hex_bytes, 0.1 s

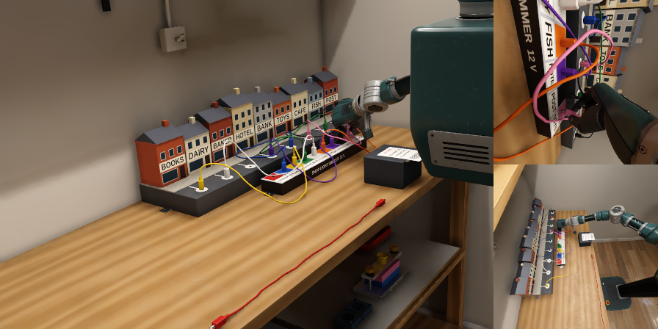R 278 484 1698, 26 63 73, -94 0 34, 0, tips 15 39 124, 16 59 126, 7 45 63, -10 43 56, -22 41 51. Base. Camera 550, -3 32 95, 100 8 0

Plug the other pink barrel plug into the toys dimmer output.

8017FD805800800800FFF800800800800800800800800800800800800800800800800800800
